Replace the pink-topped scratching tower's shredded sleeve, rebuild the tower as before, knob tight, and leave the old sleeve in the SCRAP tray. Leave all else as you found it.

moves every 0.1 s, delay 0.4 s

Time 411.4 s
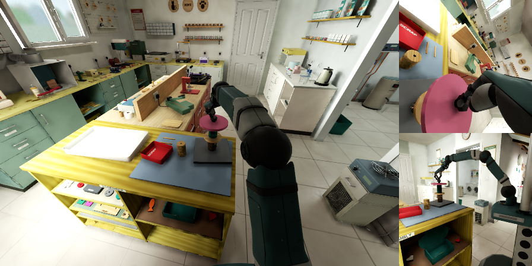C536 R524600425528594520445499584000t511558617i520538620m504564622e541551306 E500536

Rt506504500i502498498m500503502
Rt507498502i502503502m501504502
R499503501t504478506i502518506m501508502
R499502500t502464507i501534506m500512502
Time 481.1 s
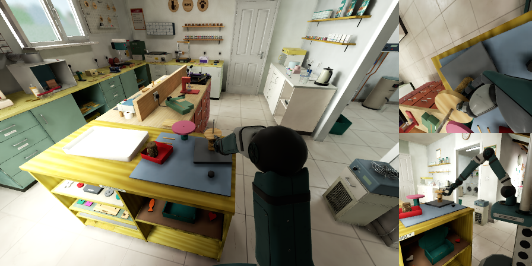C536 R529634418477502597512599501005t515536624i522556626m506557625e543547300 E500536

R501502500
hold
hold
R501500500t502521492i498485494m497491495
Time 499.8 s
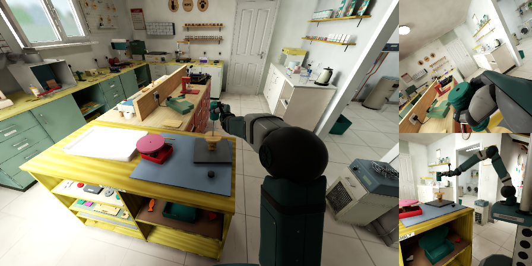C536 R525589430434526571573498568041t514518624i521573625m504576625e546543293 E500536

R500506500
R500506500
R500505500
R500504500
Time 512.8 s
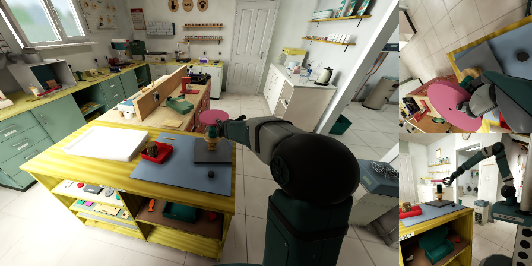C536 R529602415478495597511599507007t516536624i522558625m504558625e545539282 E500536

R500506500
R500505500
R500505500
R500505499
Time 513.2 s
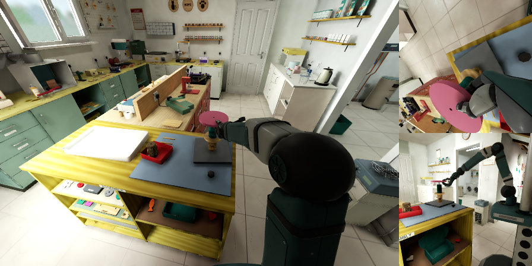C536 R529605415477495597511599508007t516536624i520559625m504557625e545539283 E500536

R500504500
R499503500
R499503500
R500502500t504538480i500473487m501486494
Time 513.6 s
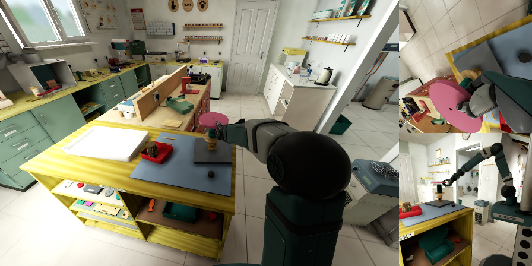C536 R530607415477495597511599508007t516536624i519559625m504557625e545540284 E500536

hold
hold
hold
R500497501497500500500
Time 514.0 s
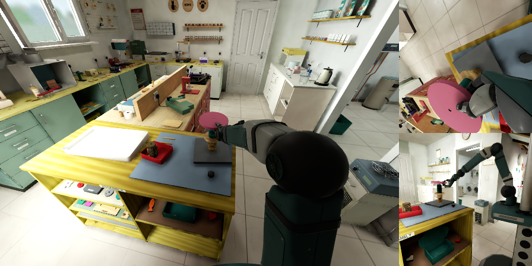C536 R529608415477494597511599508007t516536624i520559625m504557625e545540285 E500536

R501495501496500500500
R501496501499500500500
R500500501502500500500
R499503501505500501500
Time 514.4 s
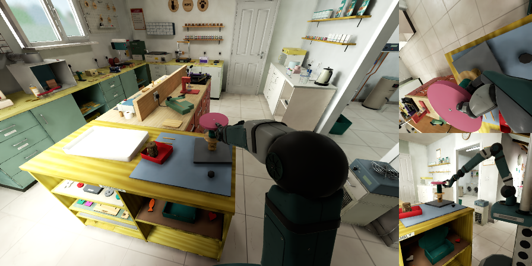C536 R529609415477495597511599507007t515536624i521558625m503558626e545540285 E500536

R499504500506500501500
R500502500505499499500
R501500500502499498500
R502498500498499498500
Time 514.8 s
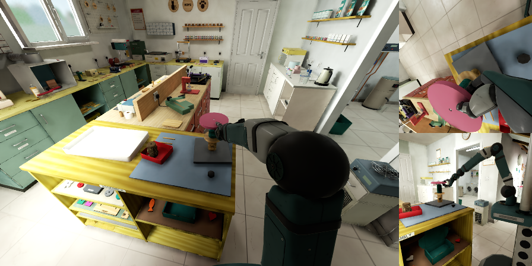C536 R530608415478496597511599506007t515536624i521558625m503558626e545540285 E500536

R502496501495499498500
R500496501495500500500
R499497501496502502500
R499501500500502503500
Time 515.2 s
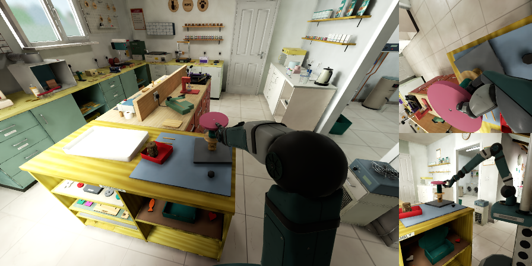C536 R530609415477492597513599511007t515536624i521558625m503558626e545540285 E500536

R499503500504501502500
R500503500
hold
hold
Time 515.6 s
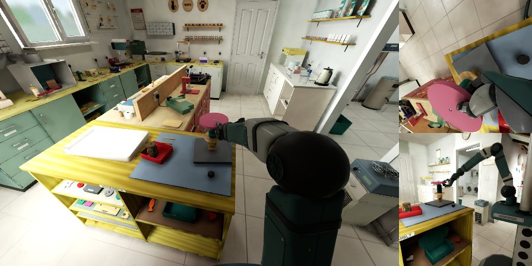C536 R530608415478498597511599505007t515536624i521558625m503558626e545540284 E500536

hold
R500501500500500500500
R500503500
R500505500499500500500t504537480i499473485m502485492
R500505500
R500504500499500500500
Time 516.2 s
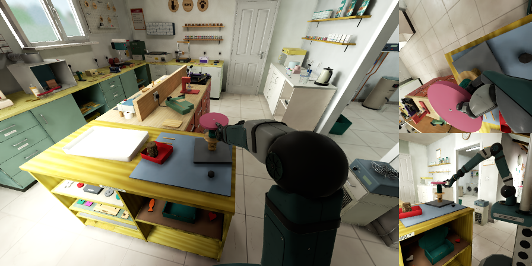C536 R530609415478495597511599508007t515536624i521558625m503558626e545540285 E500536

R500503500
R501502500i499474487m498486493
hold
hold
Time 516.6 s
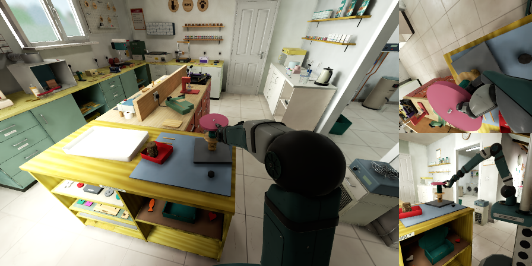C536 R530610415478496597511599506007t515535624i521558625m506558625e545540285 E500536

hold
Rt503530487i500480491m500489495
R500499500t501511497i500493498m500496499
Rt500499500i499501500m500501500
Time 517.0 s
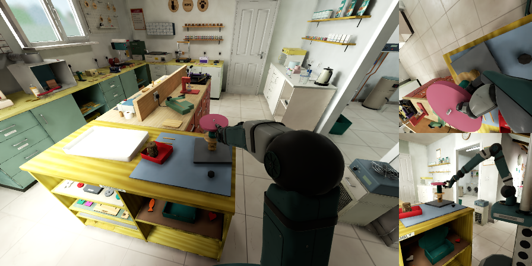C536 R530611415478497597511599506007t515535624i520558625m506557625e545540286 E500536

Rt500497500i496504500m500503500
R501500501t500496499i499505499m500505499
Rt500488499i499513499m500513499
Rt500490500i500513500
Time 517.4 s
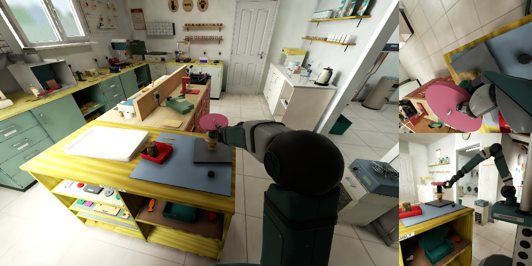C536 R530611415478497597511599506008t515534624i525557625m505558626e545540286 E500536

Rt500493500i500507501m499508500
R500500499t500495501i501504501m499506501
R502500493t500487500i500512500m499514500
R503500485t500487500i500512500m500513500
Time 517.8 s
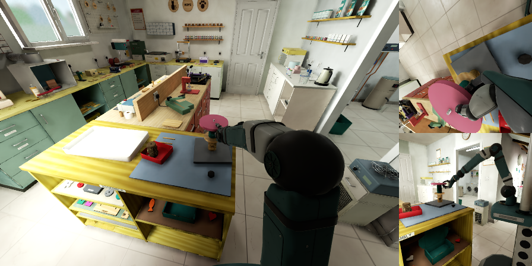C536 R530611415478497597511599506025t515527624i521567624m505566625e545540286 E500536

R506500474500500499500
R507501468499499498500
R506504470499495492500
R504508476500491486500
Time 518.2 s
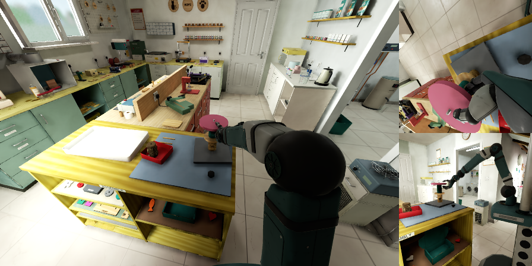C536 R530611414478497597511599506041t515519625i521575625m504575625e545540285 E500536

R502512483500487480500
R501514488499484476500
R500514491499482474500
R499514491499481474500
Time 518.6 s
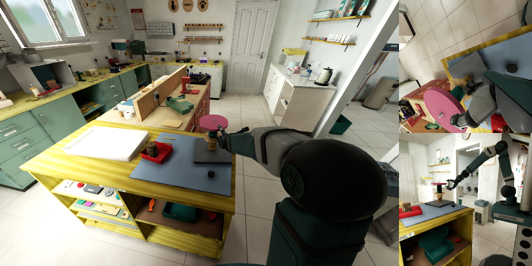C536 R532612402475498597516598506060t515509624i521584625m504584625e546537275 E500536

R498514491499481475500
R498513492499481476500
R497513494499481476500
R497514494499480476500
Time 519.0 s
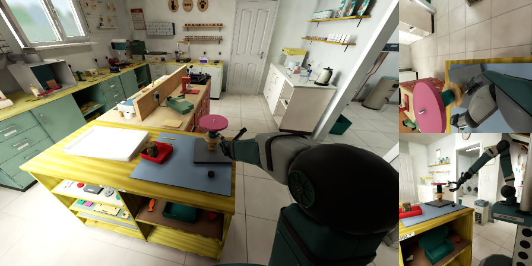C536 R532618396455511589546588513060t515509624i521584625m504584625e547536273 E500536

R497514494499480476500
R496513494498479477500
R495512495498479477500
R495512495499478477500
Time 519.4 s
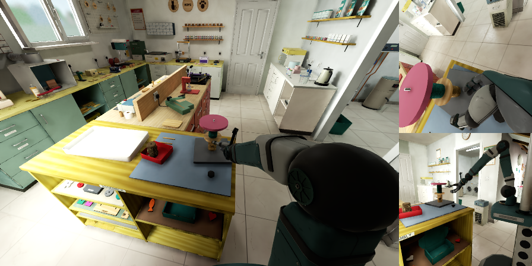C536 R530624392439532573569566529060t515509624i521584625m504584625e547537274 E500536

R494513495499478478500
R494513495499478479500
R493512495499477479500
R493512494499477479500
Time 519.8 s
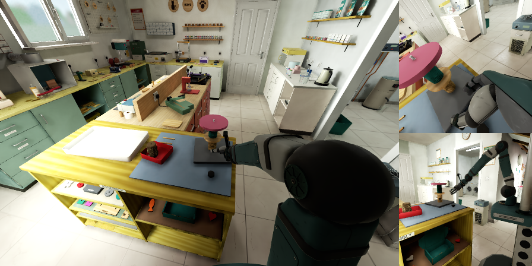C536 R529631388435555552576541551060t515509624i521584625m504584625e547537276 E500536

R493513494499476479500
R493514494499476480500
R492514494499476480500
R492514494499476481500
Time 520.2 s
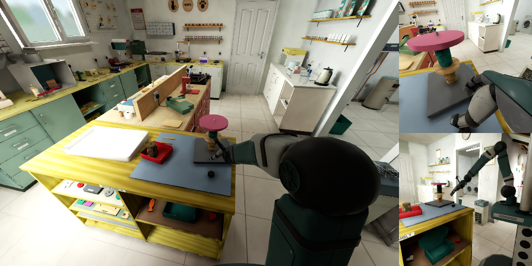C536 R526638385445579528562516577060t515509624i521584625m504584625e546538279 E500536

R492514494499475481500
R491514494500475481500
R491514493500475482500
R492513493500476484500
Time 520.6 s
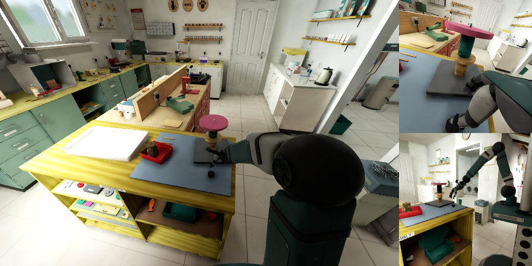C536 R524644382461591512537504593060t515509624i521584625m504584625e545539281 E500536

R494510495500481487500
R496507496500488492500
R497503498500494496500
R498501499
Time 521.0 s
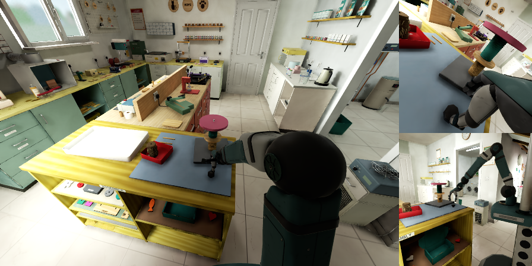C536 R522651379486599501501499600060t515509624i521584625m504584625e544540285 E500536

hold
hold
hold
R501503500t500506500i500495500m500495500
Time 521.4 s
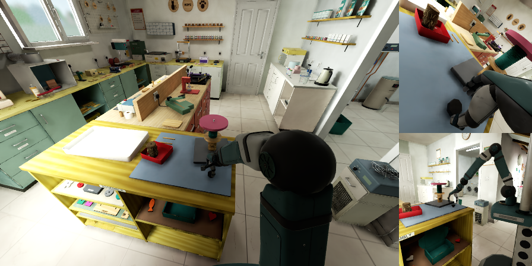C536 R521654377500600500480500598060t515509624i521584625m504584625e543541287 E500536

R501506500
R501512499t500506500i500495500m500495500
R500515499t500505500i500495500m500495500
R500514500t500504500i500495500m500495500
R500509500t500504500i500495500m500495500
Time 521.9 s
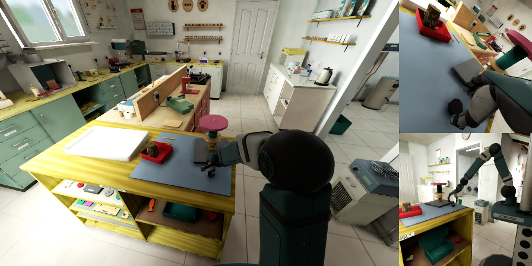C536 R521655377500600500481500598056t515511624i521582625m504582625e542541287 E500536

Rt500503500i500495500m500495500
R500501500t500504500i500495500m500495500
Rt500504500i500495500m500495500
Rt500504500i500495500m500495500
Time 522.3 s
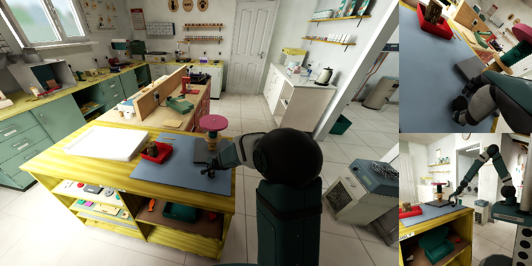C536 R521660377500600500481500598044t515517624i521576625m504576625e542542290 E500536

Rt500499500i501500500m500495500
Rt500503500i500498500m500500499
Rt500509498i500496499m500499499
Rt501515497i500492498m500498499
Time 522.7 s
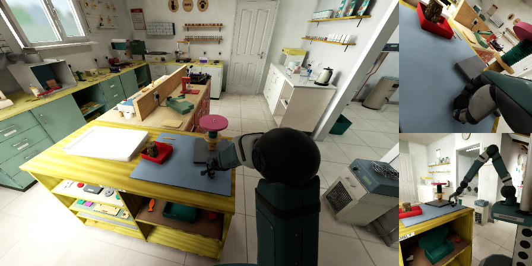C536 R521661377500600500481500598035t515520624i521570625m504570625e542543291 E500536

hold
R501498500i500491498m500495499
R501495500i499491498
R500491500
R500489500
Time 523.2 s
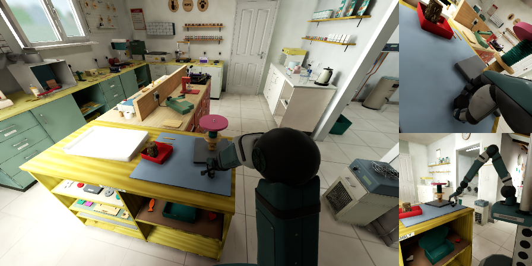C536 R521661377500600500481500598032t515522624i521570625m504570625e542543291 E500536

R500491500
R500493500
hold
hold
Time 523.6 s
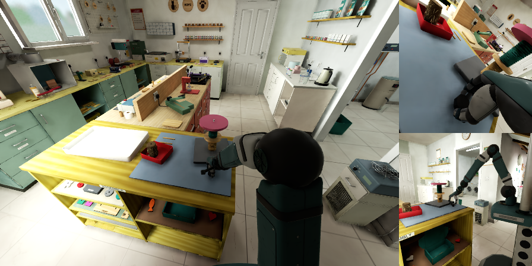C536 R521659377500600500481500598032t515522624i521569625m504570625e542542290 E500536

hold
R500494501
R500487503
R501475506
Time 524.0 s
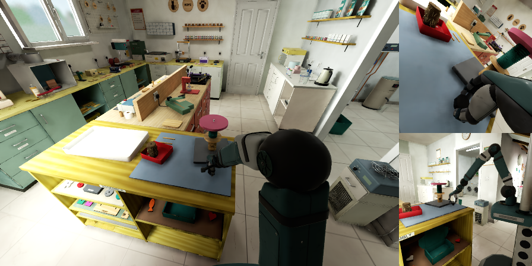C536 R521656377500600500481500598032t515522624i521569625m504570625e542541288 E500536

R501465509500501500500
R501455511
R502448514500501500500
R502446515
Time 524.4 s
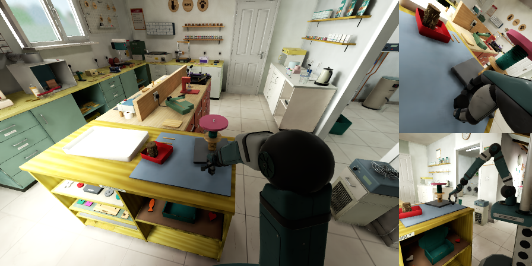C536 R521653377500600500481500598032t515522624i521569625m504570625e543541286 E500536

R502446515500501500500
R502447516
R502447519500501500500
R502450524500501500500
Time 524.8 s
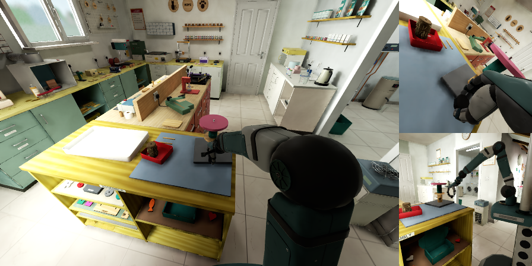C536 R521635382500600500482500598032t515522624i521569625m504570625e544538279 E500536

R503454529500502500500
R504463536500502500500
R504472542500502500500
R505483549500502500500
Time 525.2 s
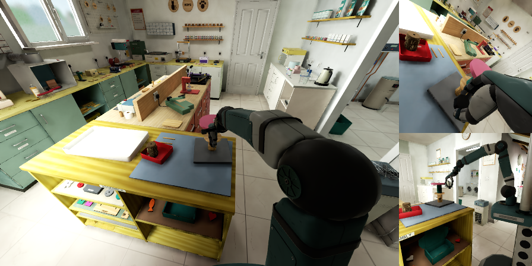C536 R522612389500600500483500599032t515522624i521569625m504570625e545537277 E500536

R505491552501502500500
R505496549501502500500
R504499542
R503504529501501500500
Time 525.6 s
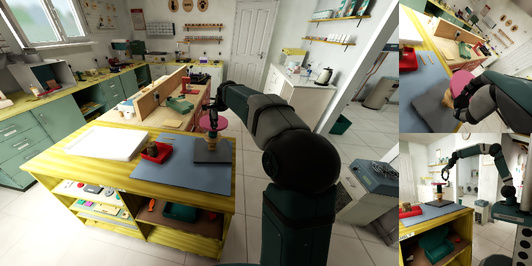C536 R523595404500600499486501599032t515522624i521569625m504570625e544542289 E500536

R502508517
R501508506
R501507501
R501504500
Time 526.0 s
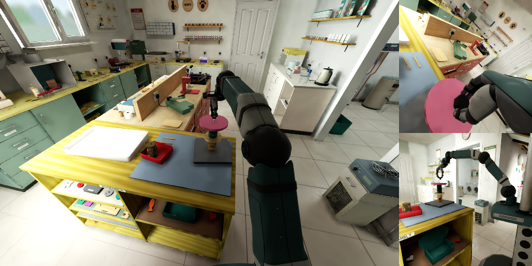C536 R525593425500600499488501599032t515522624i521569625m504570625e542555310 E500536

hold
hold
hold
hold
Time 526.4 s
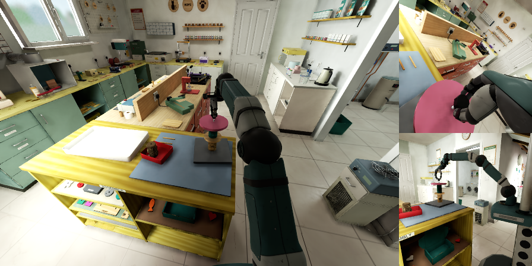C536 R525597429500600499489501599032t515522624i521569625m504570625e542558314 E500536

R500502500
R499505500501500500500
R499506500
R500506500
R500507500
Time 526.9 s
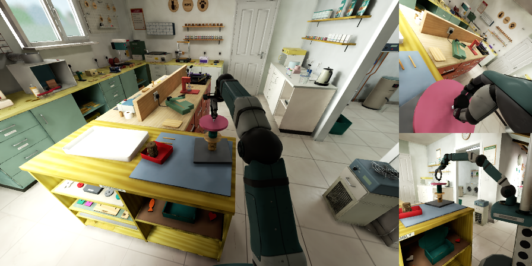C536 R526597429500600500489500599032t515522624i521569625m504570625e542558314 E500536

R500506500
R500503500
hold
hold
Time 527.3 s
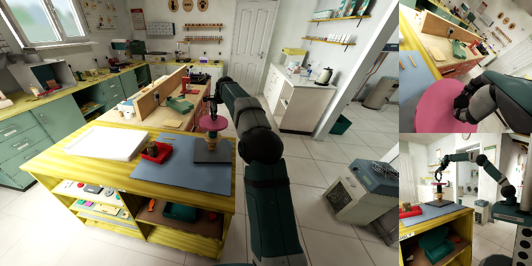C536 R525600429500600501489499599032t515522624i521569625m504570625e542557313 E500536

R500500500t500507499i500496499m500498499
R500499500t500501500i500501500m500501500
R500498500t500498500i500502500m500502500
R500496500t500496500i500504500m500504500
R500491500t500493500i500508500m500508500
R500487500
R500486500t500497500
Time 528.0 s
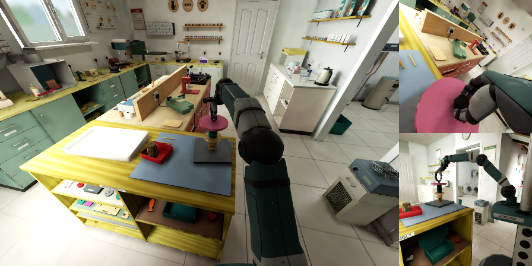C536 R525601429500600501489499599033t515521624i521570625m504570625e542557313 E500536

R500488500
R500493500
Rt500501500
hold
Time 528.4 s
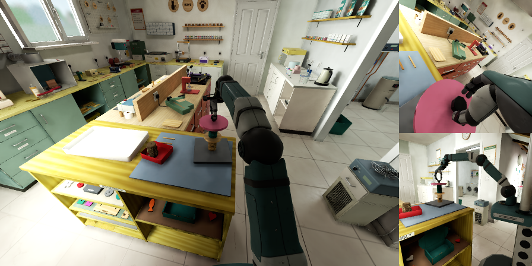C536 R525597429500600501489499599046t515515624i521577625m504577625e542558313 E500536

hold
R501500500501497498500t500505500i500495500m500495500
R502500500501494495500
R503501500502491493500t500505500i500495500m500495500
R503502500503489491500t500504500i500495500m500495500
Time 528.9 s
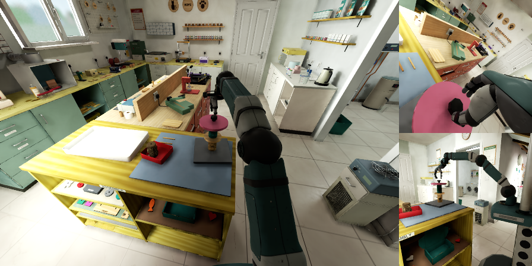C536 R525594429500600501489499599048t515515624i521578625m504578625e542558314 E500536

R503501500503488491500t500504500i500495500m500495500
R503501500503488490500t500504500i500495500m500495500
R503502500503488490500t500504500i500495500m500495500
R502501500503488491500t500504500i500495500m500495500
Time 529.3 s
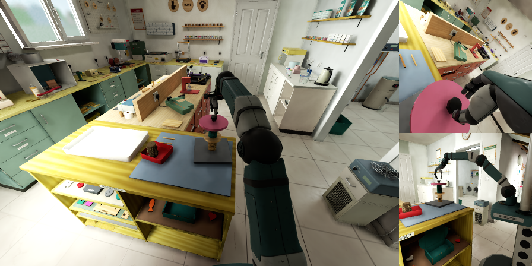C536 R526594429506600503481499598039t515519624i521574625m504574625e542558313 E500536

R502501499502488490500t500504500i500495500m500495500
R503502499502488490500t500504500i500495500m500495500
R503501500503490492500t500505500i500495500m500495500
R502501500502493494500t500505500i500495500m500495500
